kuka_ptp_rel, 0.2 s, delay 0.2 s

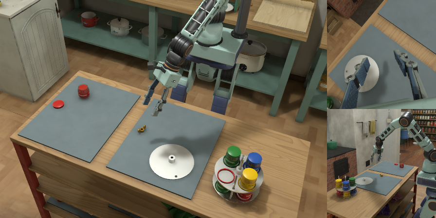R joints -38 35 -45 105 16 27 27, 615 -48 1020, 38 -27 -89, -59 -80 -1, 67. Torso joints 398. Base. Camera 1588 405 1999, -68 -28 -68, -40 91 3

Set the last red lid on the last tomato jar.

PTP_REL {A1 9.02, A2 -0.93, A3 4.00, A4 -0.79, A5 1.34, A6 -0.81, A7 -6.45}
